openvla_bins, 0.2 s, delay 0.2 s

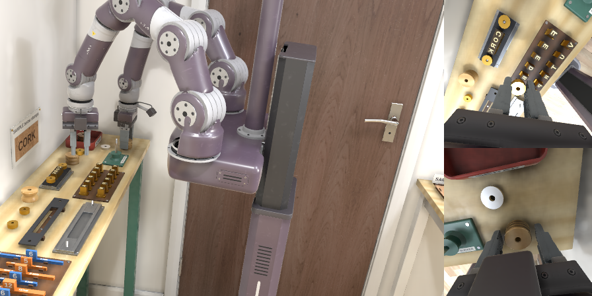R -342 -21 1758, -12 92 38, 5 -38 93, 59. L -407 5 1406, -12 92 38, 95 0 30, 25. Base. Camera 1529, 12 -92 -38

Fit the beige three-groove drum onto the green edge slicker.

128 128 128 128 128 128 159 128 128 128 128 128 128 1 128 128 128
